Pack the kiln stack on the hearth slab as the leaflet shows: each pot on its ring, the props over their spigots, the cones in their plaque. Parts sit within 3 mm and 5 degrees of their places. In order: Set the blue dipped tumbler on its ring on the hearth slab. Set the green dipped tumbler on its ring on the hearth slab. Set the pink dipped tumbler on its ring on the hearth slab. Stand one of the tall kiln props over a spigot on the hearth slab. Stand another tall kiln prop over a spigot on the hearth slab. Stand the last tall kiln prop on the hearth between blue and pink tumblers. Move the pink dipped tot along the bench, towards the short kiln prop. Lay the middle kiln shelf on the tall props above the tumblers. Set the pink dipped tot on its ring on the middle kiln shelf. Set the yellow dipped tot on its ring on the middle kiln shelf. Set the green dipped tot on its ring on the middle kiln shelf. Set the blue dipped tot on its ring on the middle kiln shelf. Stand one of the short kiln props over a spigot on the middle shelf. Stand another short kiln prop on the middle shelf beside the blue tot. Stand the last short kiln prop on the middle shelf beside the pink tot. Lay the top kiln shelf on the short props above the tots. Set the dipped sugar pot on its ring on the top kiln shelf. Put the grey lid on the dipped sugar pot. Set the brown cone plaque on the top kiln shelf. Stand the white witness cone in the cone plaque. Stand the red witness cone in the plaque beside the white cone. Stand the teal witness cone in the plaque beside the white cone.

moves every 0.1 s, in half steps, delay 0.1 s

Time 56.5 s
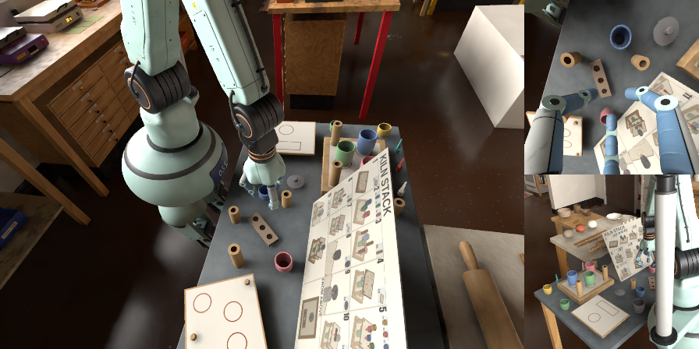C550 R490638346500600501598500482046t500469646i527515647m473515647e461500378

R434506415
R434504415
R440506424
R447508434
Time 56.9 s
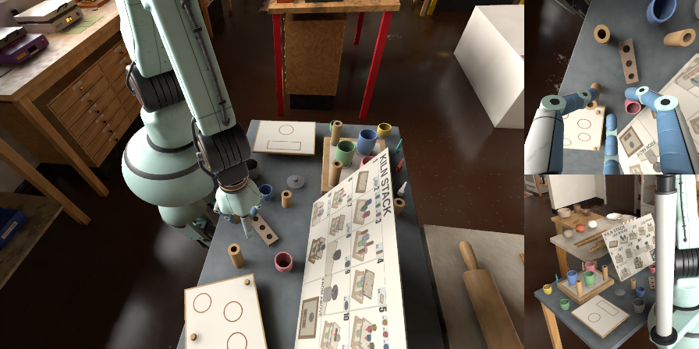C550 R476639329501600501598500481046t500469646i527515647m473515647e456502368

R465512453
R479516469
R491516486
R497512494
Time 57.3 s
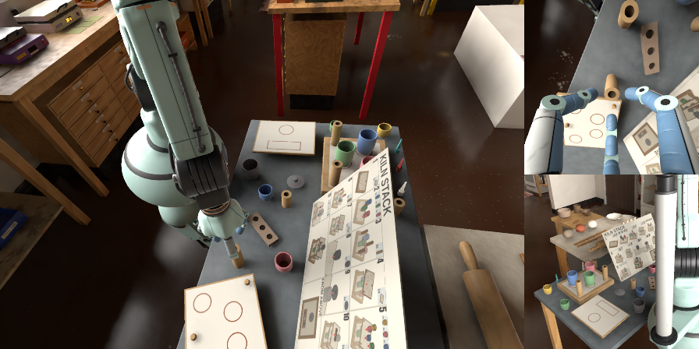C550 R470642321500600501598500481046t500469646i527515647m473515647e455505362

hold
R500502500
hold
hold
R503516500
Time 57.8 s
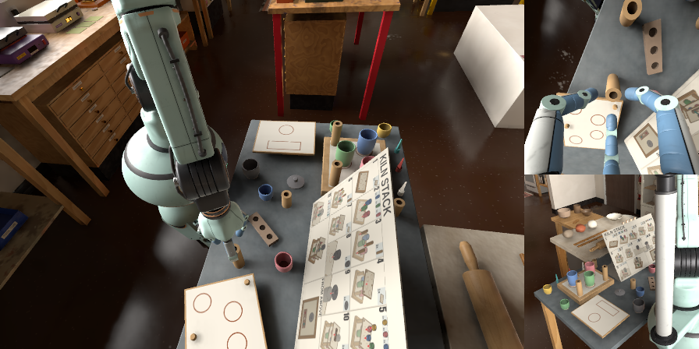C550 R470643321500600500598500481046t500469646i527515647m473515647e456505361

R506534497500498500500
R506540497
R504538498t500504500i495498500m504497500
R503528500499500499500
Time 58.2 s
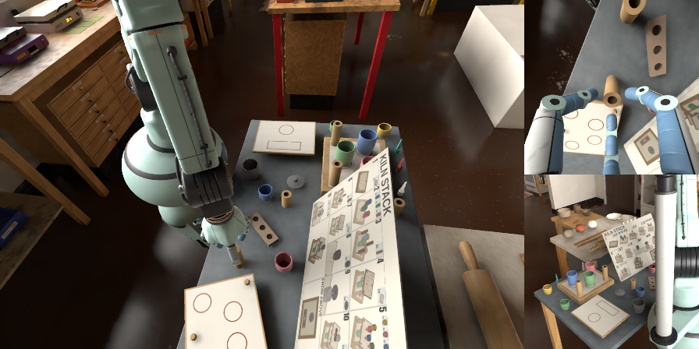C550 R471650321500600500598501482045t500469646i527515647m473515647e459510355

R500518500t500504500i495498500m505497500
R500508500t500504500i496497500m505498500
Rt500504500i496497500m505498500
R500502500t500504500i496497500m505497500
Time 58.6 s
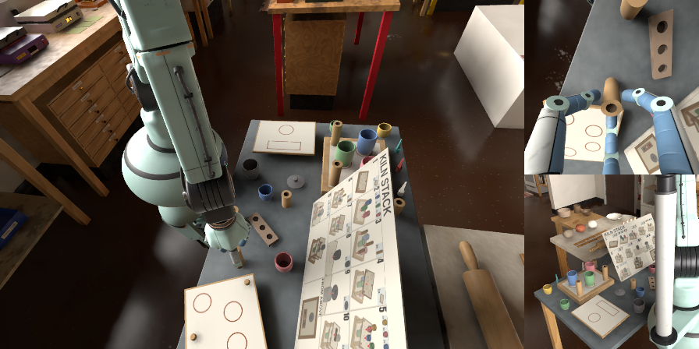C550 R471654321500600500598500482033t500475646i521512647m479512647e460511353

Rt500504500i495497500m505497500
Rt500504500i495497500m505497500
Rt500501500i498499499m502499499
Rt500503499i494497497m506496497
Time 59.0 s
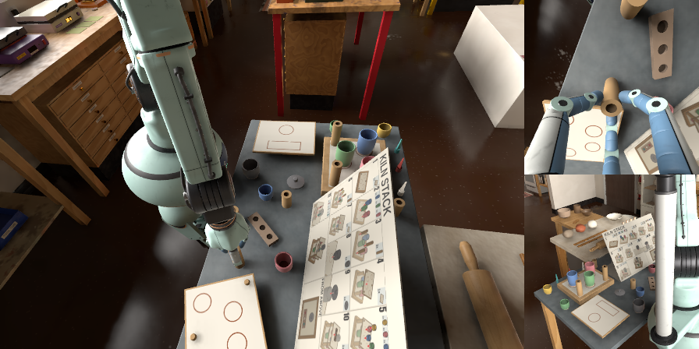C550 R471654321500600500598500482026t500478647i518510648m482510648e460511353

Rt500507497i490495495m510494494
R500498500t500509496i489494494m512493494
R503482503
R510464507
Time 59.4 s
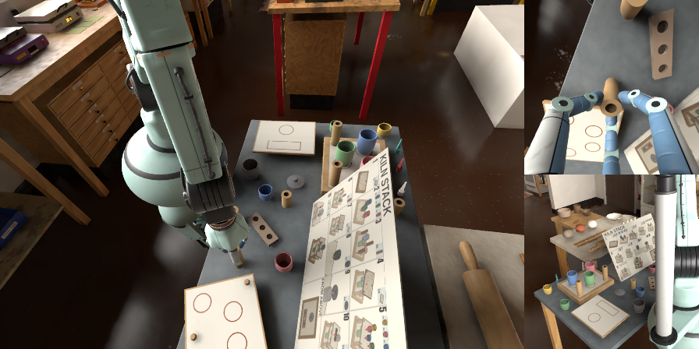C550 R471653321500600500598500482024t500479646i517509646m483509647e460510354

R527452518500498500500
R546450530500496500500t500507497i491495496m510495495
R563454544500494500500i490494495m511494495
R575458552500492500500
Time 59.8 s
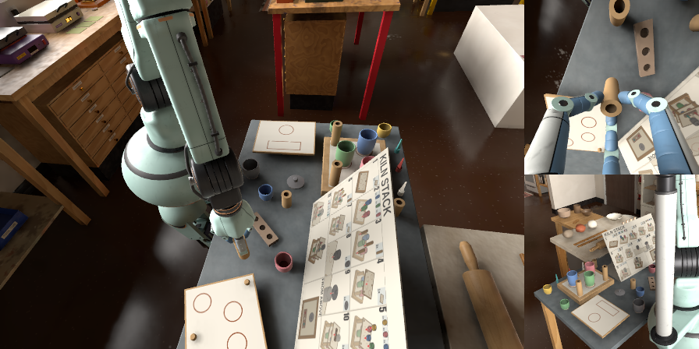C550 R479643326500600499599500484024t500479646i517509646m483509647e460504366

R579460553501492501500
R579462550503494500500
R581462552501494499500
R581462554501492499500
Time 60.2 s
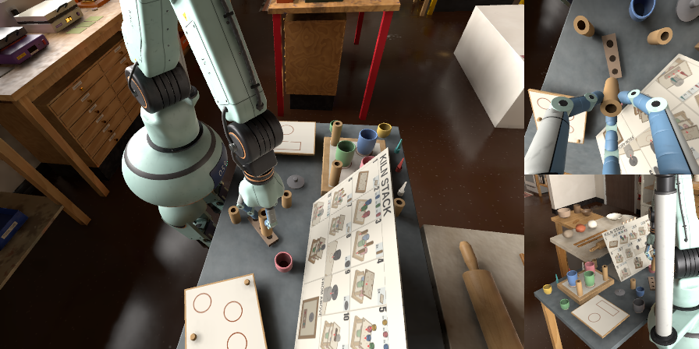C550 R496634338499600499599501489024t500479646i517509646m483509646e462501377

R579462553501492499500
R581462552501494499500
R582462553501494499500
R584462554501492499500
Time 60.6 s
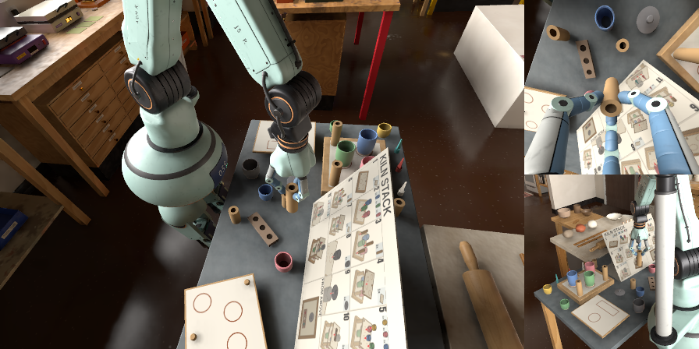C550 R514626349499600499600500494024t500479646i517509646m483509646e465500384

R579464553501492499500
R582462553503492500500
R582462553503492500500
R582466553501494499500
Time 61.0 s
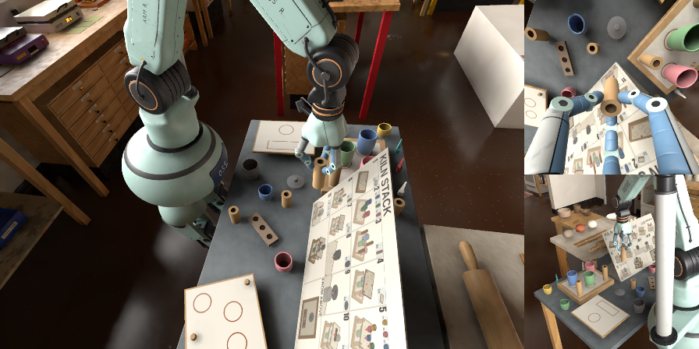C550 R532617361499600499600501500024t500479646i517509646m483509646e470501388

R581480554501494499500
R584496554501492499500
R585510556501492499500
R585520556501492499500
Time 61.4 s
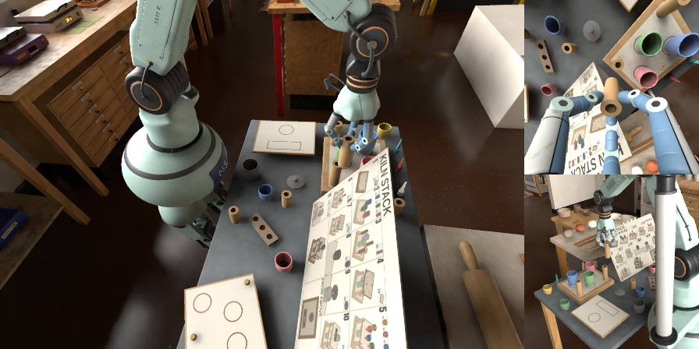C550 R550614374500600500600501506024t500479646i517509646m483509646e480507391

R584524554501492499500
R584524554501492499500
R585524556500494497500
R581528554500494497500
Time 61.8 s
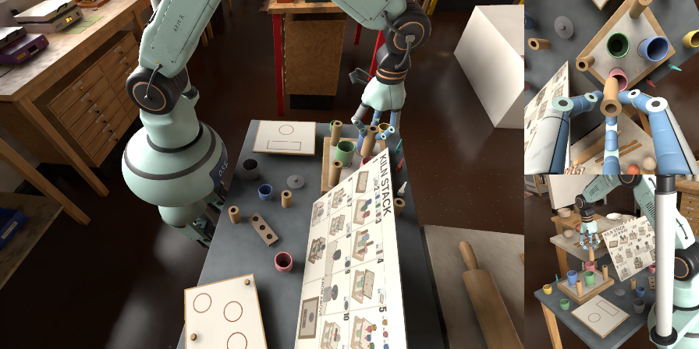C550 R568619386499600500599501512024t500479646i517509646m483509646e494518395

R568546545501494499500
R550566534501494499500
R529574519
R510570507
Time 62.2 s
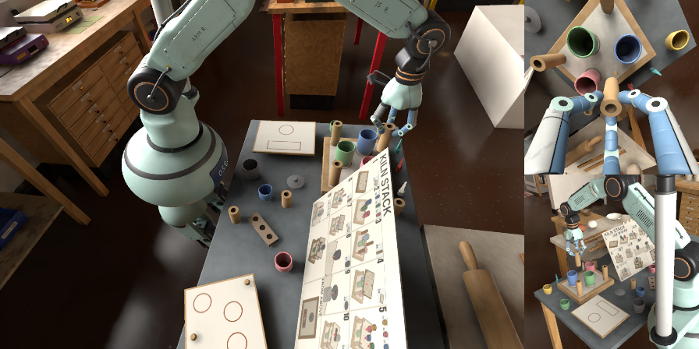C550 R582630395499600500599501516024t500479646i517509646m483509646e505530398

R501554499t500508497i490496496
R500538497
R499524499
R499512499
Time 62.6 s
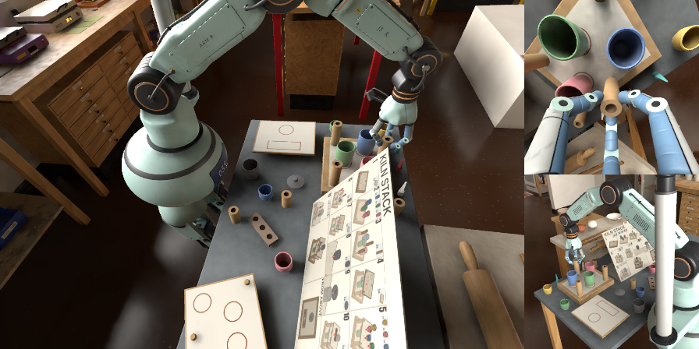C550 R582641396500600500599500516024t500479646i517510646m483509647e508535398

R500504500
hold
hold
hold
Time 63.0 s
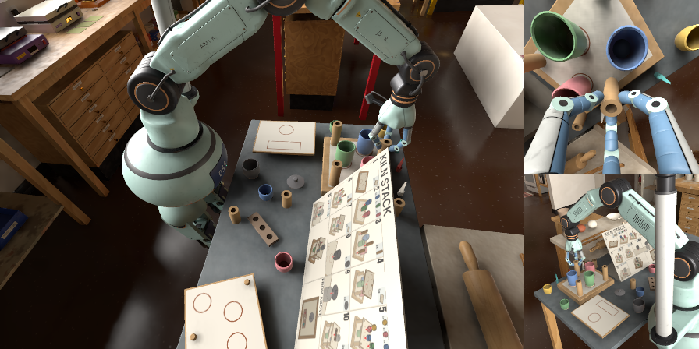C550 R582642396500600500599500516024t500479646i517510646m483509647e508535398

R497500500
R493502502
R494502503
R497500503
R500502500
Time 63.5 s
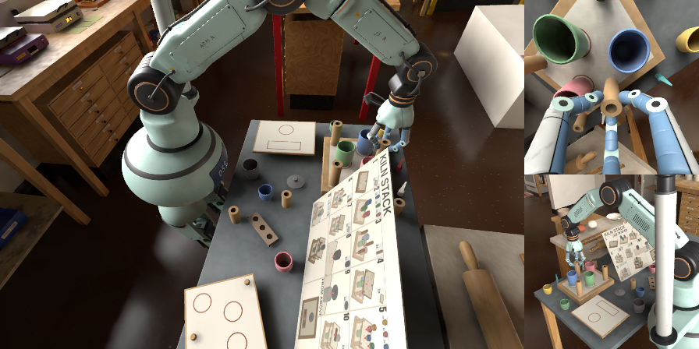C550 R581643396500600500599500516024t500479646i517510646m483509647e508534398

R500506500
R500510500
R500510500
R500512500
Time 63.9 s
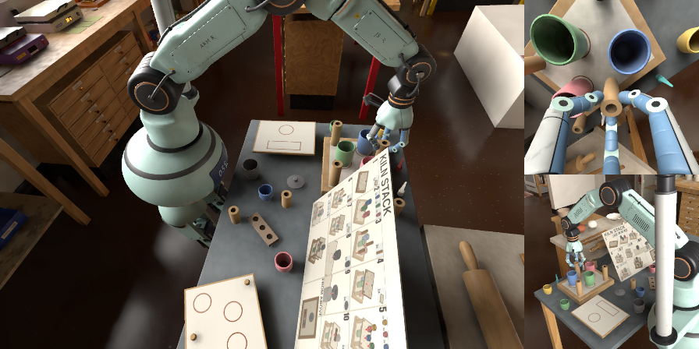C550 R581644396500600500599500516024t500479646i517510646m483509647e508535398

R500512500
R500510500
R500506500i490494495
R500500500
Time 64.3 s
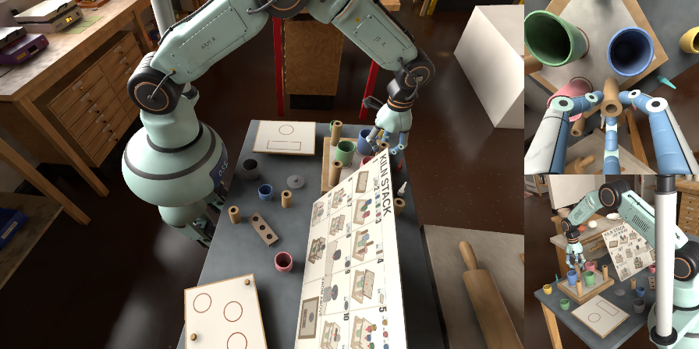C550 R581646396500600500599500516024t500479646i517510646m483510647e509536398

hold
R500500500
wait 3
Rt500504499i495497498m506497498
Rt500501500i499500500m501500500
Rt500498500i502501500m498501500
Rt500496500i503502500m497502500
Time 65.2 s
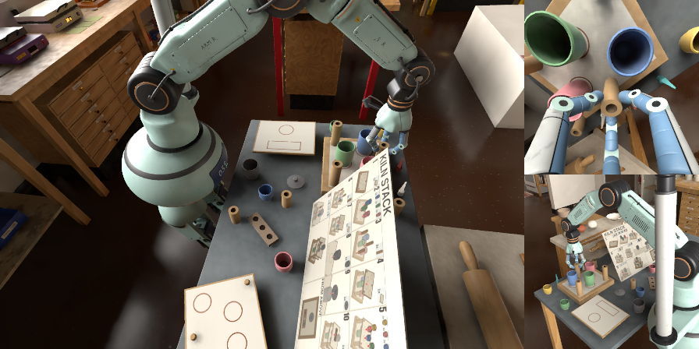C550 R581646396500600500599500516026t500478647i518510647m482510647e509536398

hold
Rt500499500
Ri502501500m497501500
hold
R499490499t500497500i503502500m496502500
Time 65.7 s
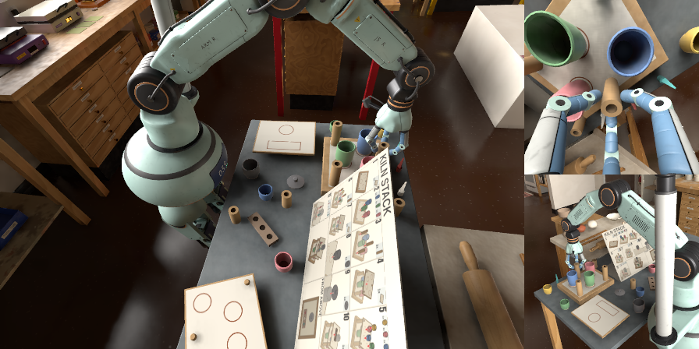C550 R581646396500600500599500516033t500475646i521512647m478512647e509536398

R499472499i503502500
R490454496t500489500i510506500m491506500
R476438491t500488500i511506500m490506500
R456434480
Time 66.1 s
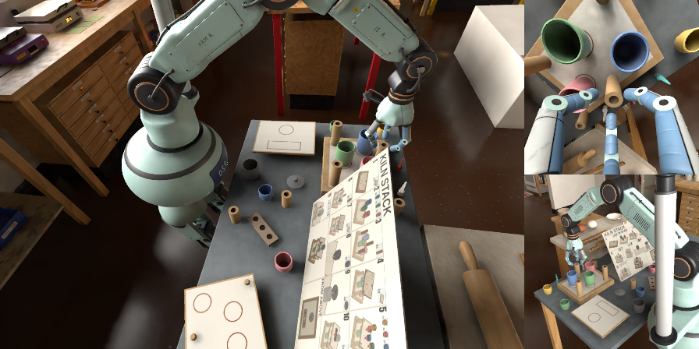C550 R579637395501600500599499516052t500465647i529517647m471517647e504529398

R434442471
R423450462
R420452457
R420454454
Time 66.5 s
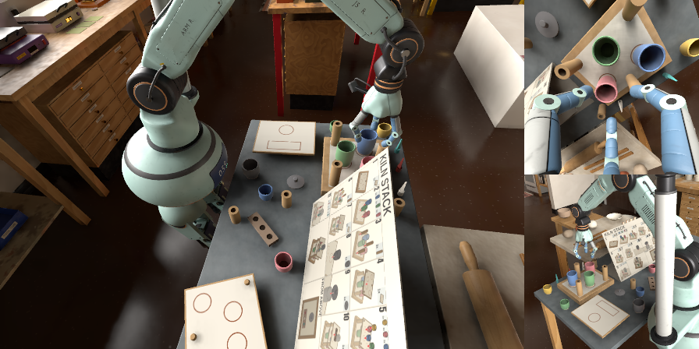C550 R563625387501600500599499516061t500461647i534519647m467519647e490514395

R421452453
R424458450
R421468444
R423492441
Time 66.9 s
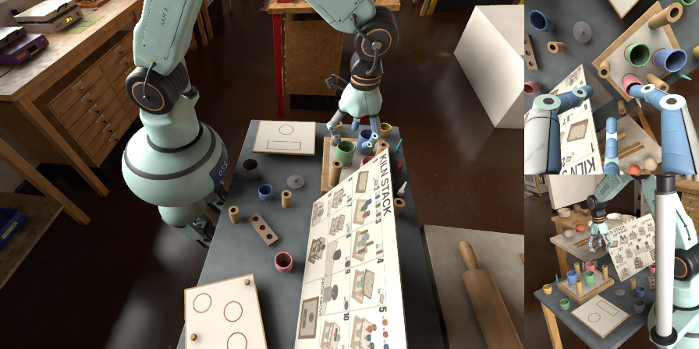C550 R546616376501600501599499516061t500461647i534519647m467519647e476504392

R428522440
R432542438
R435548438
R436550434
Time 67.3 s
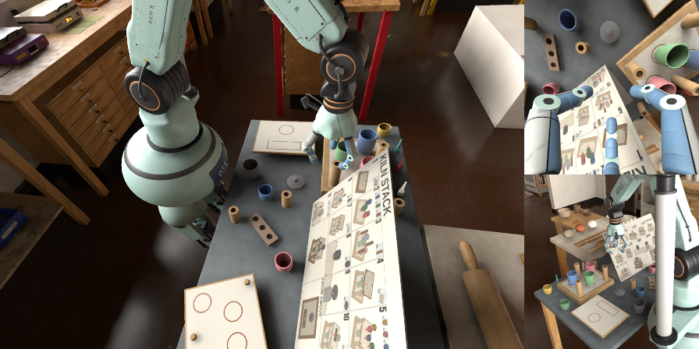C550 R530624362501600501599499516061t500461647i534519647m467519647e471502387

R439548434
R440548432
R443548429
R447548428
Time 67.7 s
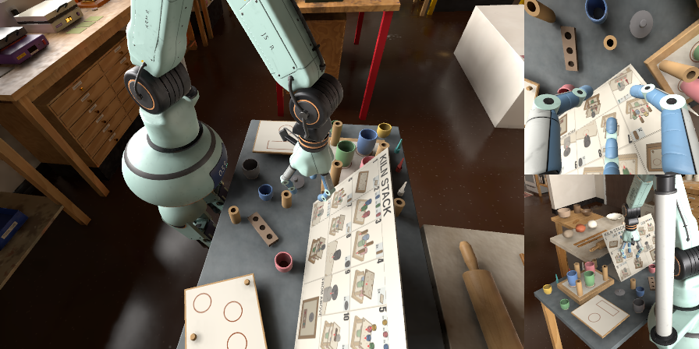C550 R517634347501600501599499516061t500461647i534519647m467519647e471505378

R447550425
R450550422
R453548419
R460544426
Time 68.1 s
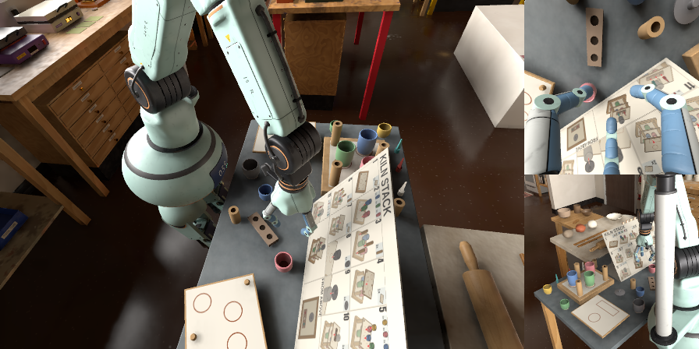C550 R506645330500600501599499516061t500461647i534519647m467519647e473511365

R467540436
R477536451
R486530471
R493522487
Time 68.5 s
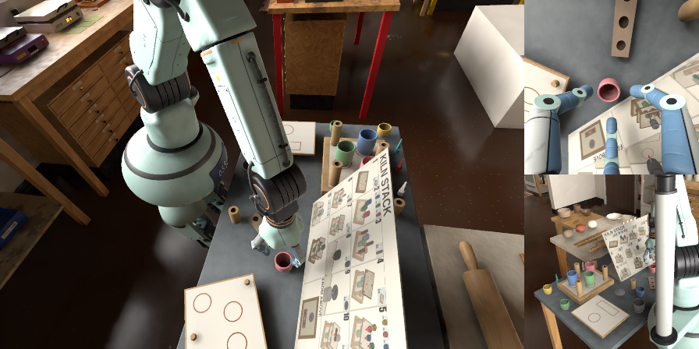C550 R501653319500600501599500516061t500461647i534519647m467519647e473517356

R498514496497500500500
R501508499
hold
hold
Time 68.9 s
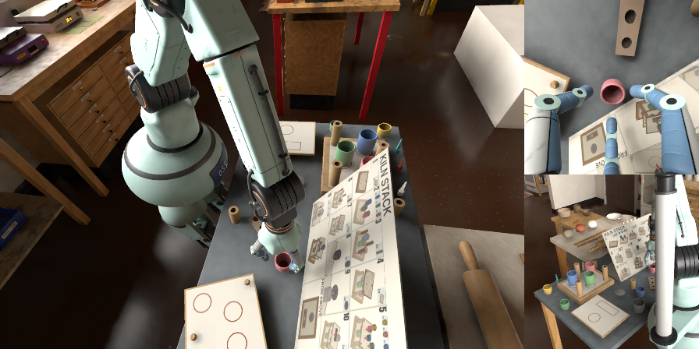C550 R501655318500600500599500516061t500461647i534519647m467519647e474518355

hold
R503516500
R504532498501500501500
R504538498
R503536500t500505500i495498500m505497500
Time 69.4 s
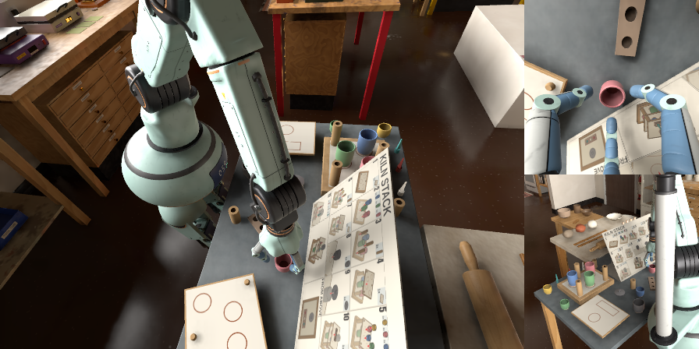C550 R501660318499600500599501516061t500461647i534519647m467519647e477522352

R501528501
R500518500t500505500i495498500m505497500
Rt500505500i496497500m505497500
R500502500t500505500i496497500m505497500
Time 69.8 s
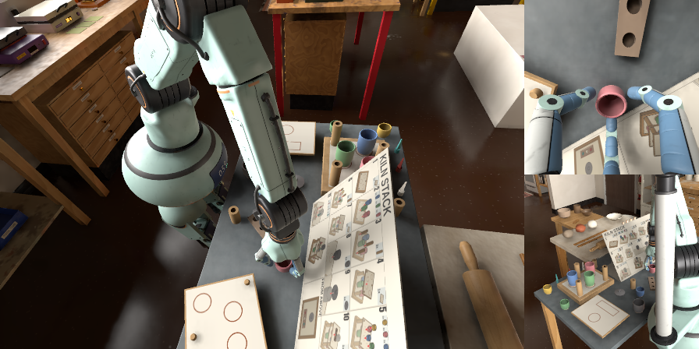C550 R501665318499600500599501516050t500467646i529517647m472516647e479525350

R500500500t500505500i496497500m505497500
Rt500505500i495497500m505497500
Rt500499500i495497500m501499499
Rt500502499i497498499m505497498
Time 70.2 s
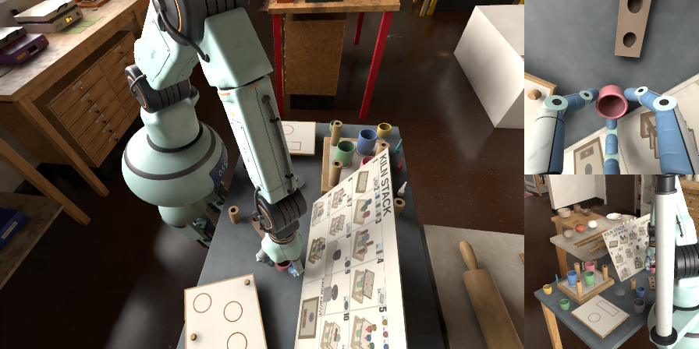C550 R501665318500600500599500516042t500471647i525514647m475514648e479525350

Rt500506498i493496497m509495496
Rt500510497i490495495m512494495
R500498500t500510497i489494495m513493495
R497486500
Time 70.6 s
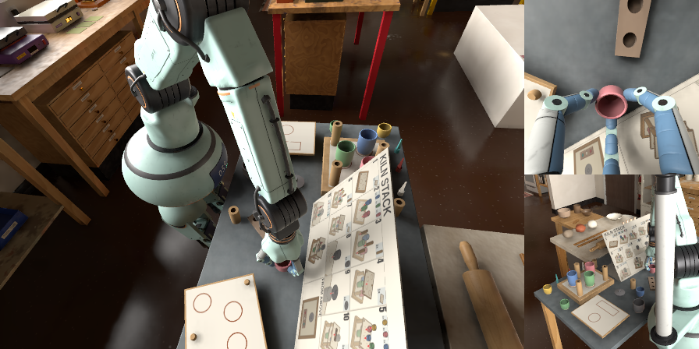C550 R501665318500600500599500516040t500472646i524514646m476514646e479525350

R493472502
R475466509m512493496
R454468517
R436478522
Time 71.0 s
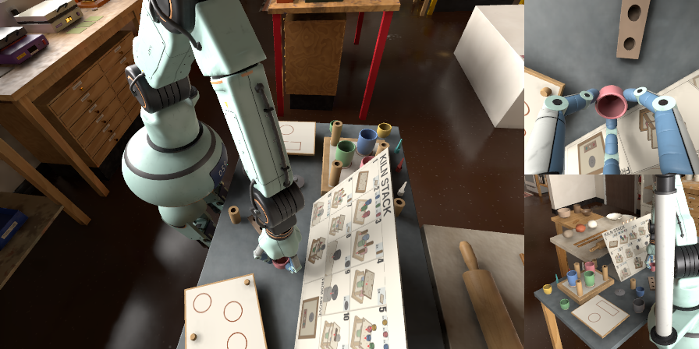C550 R498660319500600500599500516039t500472647i524514646m476514647e474519353

R424488527
R422498528
R422504528
R430510525
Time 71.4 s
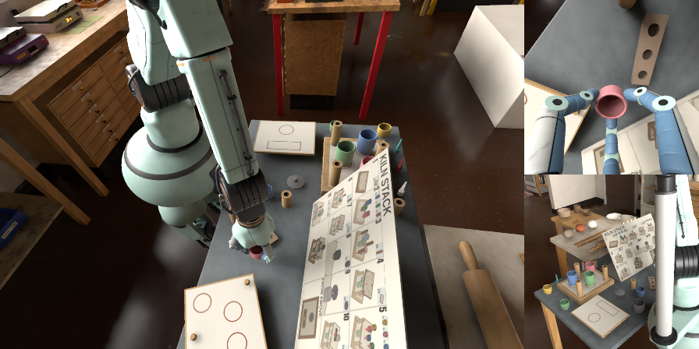C550 R481658325500600500599500516039t500472647i524514646m476513647e466514354

R443512520
R462518514
R480520506
R493516502
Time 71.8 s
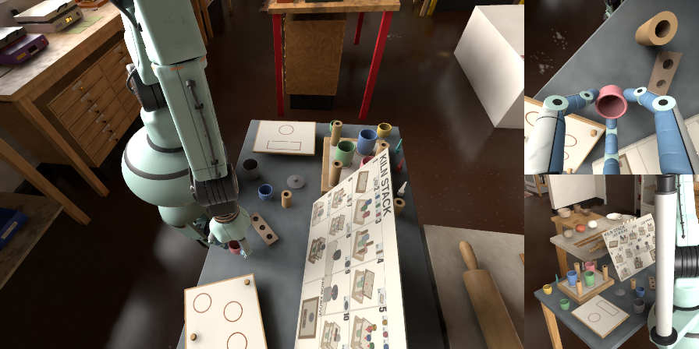C550 R471661329500600500599500516039t500472647i524514646m476513647e464515350

R499508501499500501500
hold
hold
R500500500
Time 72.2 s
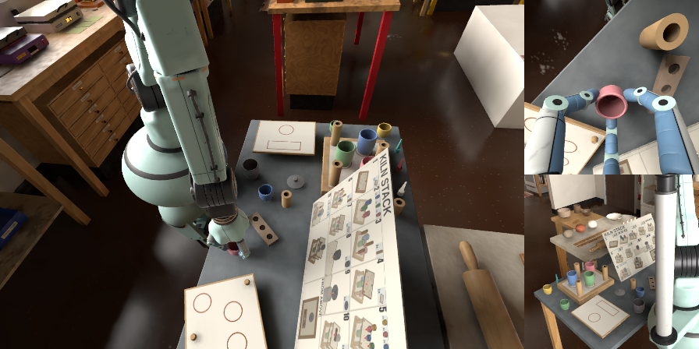C550 R470662329499600500599501516039t500472647i524514646m476513647e464516350

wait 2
R500502500
R500504500
R500508500
R500510500
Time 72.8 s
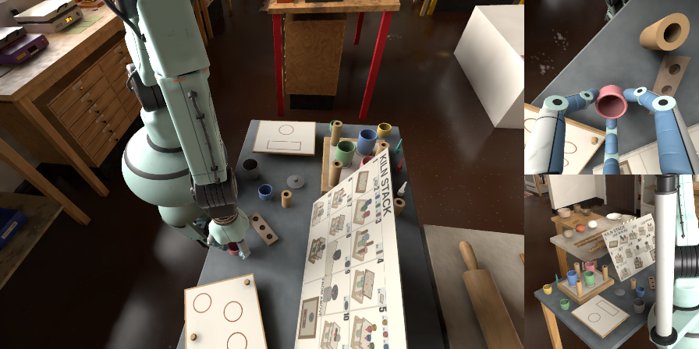C550 R470663329499600500599501516039t500472647i524514646m476513647e465517349

R500510500
R500510500
R500512500
R500508500
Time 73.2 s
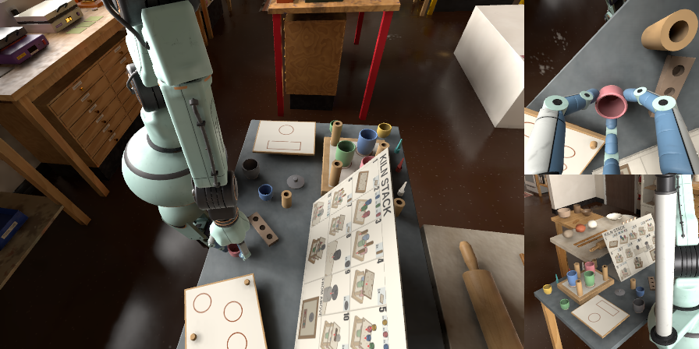C550 R470666329499600500599501516039t500472646i524514646m476513647e466519347

R500498500
hold
hold
hold
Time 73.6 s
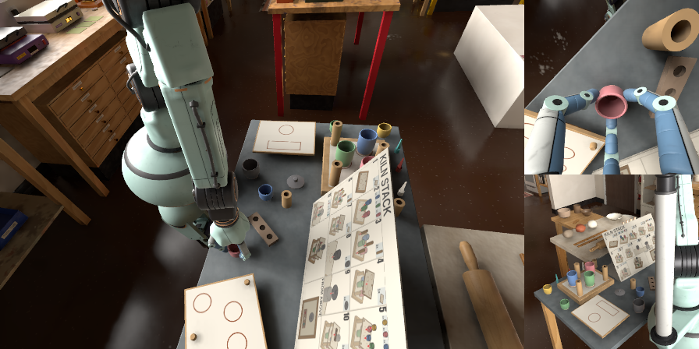C550 R470666329499600500599501516039t500472646i524514646m476513647e466518348

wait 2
Rt500507498i493495498m509494497
Rt500502499i498498499m503498499
Rt500499500i501501500m499501500
Rt500497500i502502500m497502500
Rt500496500i503502500m497502500
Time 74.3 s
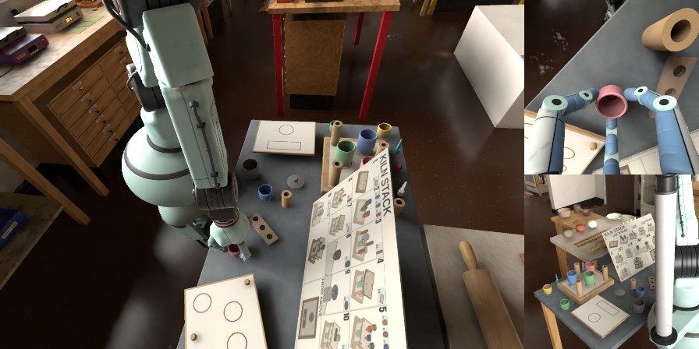C550 R470666329499600500599501516043t500470647i526515646m475515647e466518348

Rt500497500
Rt500499500i501501500m497502500
hold
R500498500t500498500i503502500m497502499
R500486500t500497500
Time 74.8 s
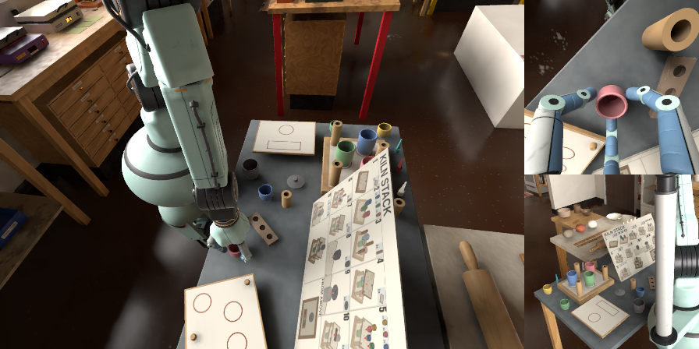C550 R470665329499600500599501516050t500467647i528516646m471517647e466518348

R501468499500502500500m498501500
R507454493497508497500
R517448485496514496500
R526464475493522493500
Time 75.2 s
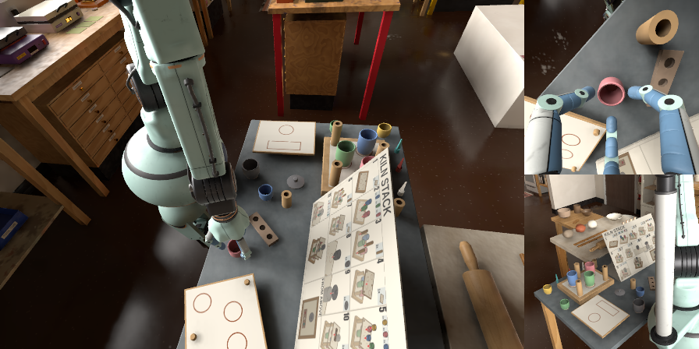C550 R472656327501600498599499510055t500464647i531518647m469518647e462511355

R533486468490528490500
R537498464488532489500
R536500462488534489500
R534498464487534488500
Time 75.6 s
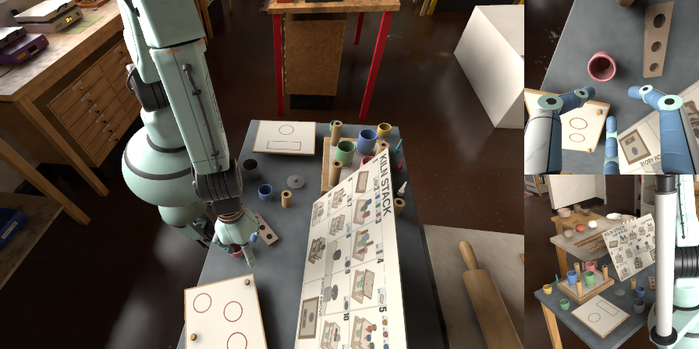C550 R480655319507599489599492487055t500464647i531518647m469518647e463511355

R534498464487532488500
R529498464488532489500
R525496465490534490500
R523496464490534490500
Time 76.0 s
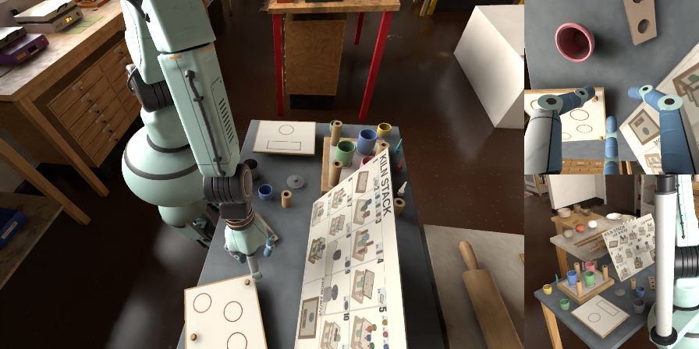C550 R486654311511597478591482464055t500464647i531518647m469518647e465513355

R522496465488534492500
R520494467490534490500
R520494467490532490500
R516496468490532490500
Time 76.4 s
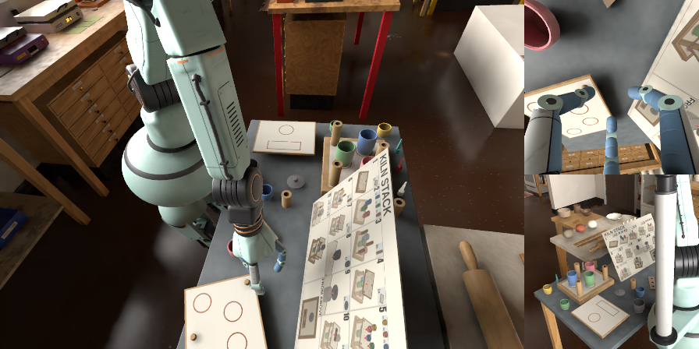C550 R490653304510594468578472443055t500464647i531518647m469518647e468515354

R512494470490534493500
R509494473490536493500
R509496476491534492500
R508496477491534492500
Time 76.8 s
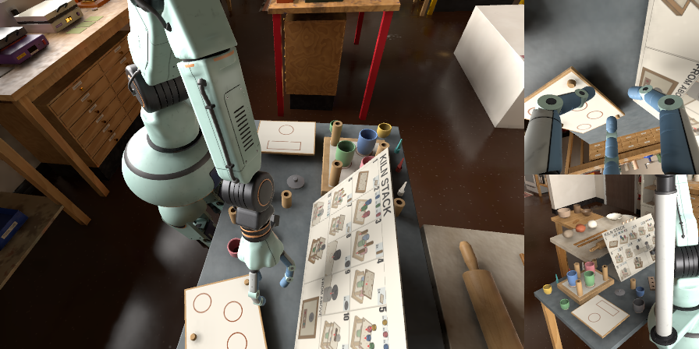C550 R493652297507591460558464427055t500464647i531518647m469518647e470516354

R505496477491534492500
R504498479491534492500
R501498482493534493500
R501498484493536493500
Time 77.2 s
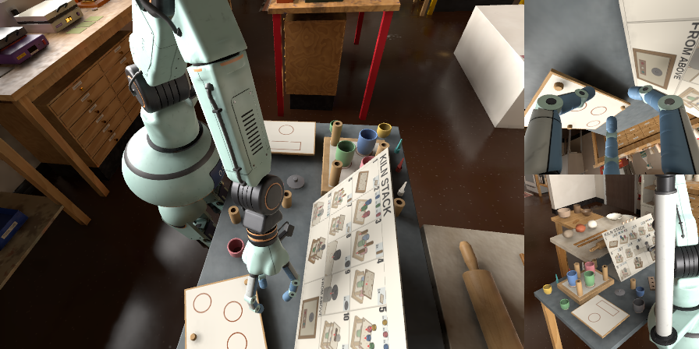C550 R493652293501589453535456417055t500464647i531518647m469518647e473518353

R501500487493536493500
R498500490493536493500
R496500493493534493500
R497500494494534494500
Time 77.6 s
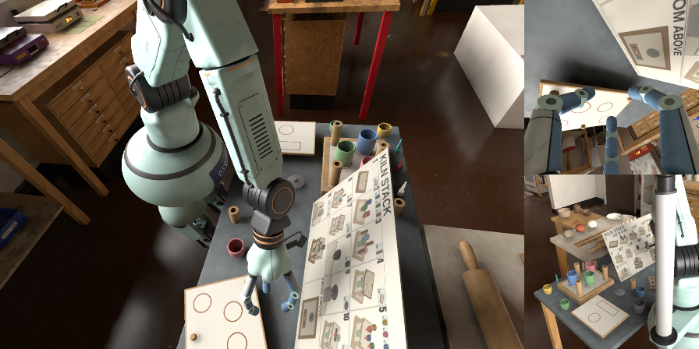C550 R493652290492586450509451414055t500464647i531518647m469518647e475520353

R497502497494536494500
R494504500494536494500
R494504503494536494500
R496504507497536494500
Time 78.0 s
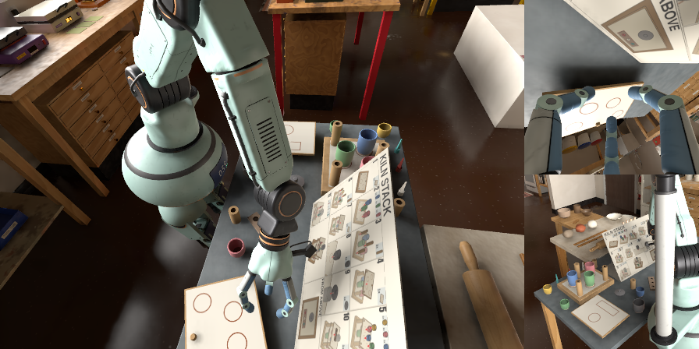C550 R491652290482585450483447417055t500464647i531518647m469518647e478522353

R496504510497536494500
R495506511497536497500
R495506514497534497500
R498506514497530497500
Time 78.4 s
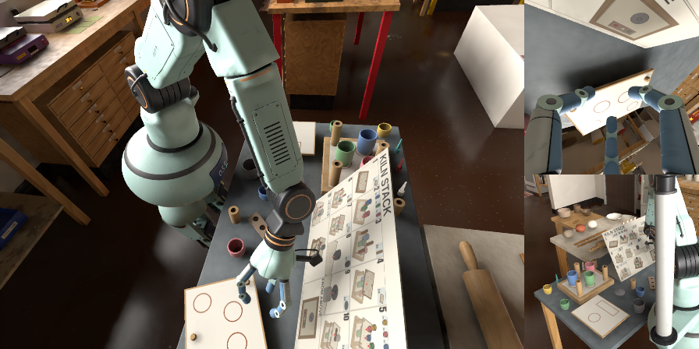C550 R490653293472585455460447426055t500464647i531518647m469518647e481524353

R498508514498526496500
R497510511500520497500
R499512507500514500500
R500512503
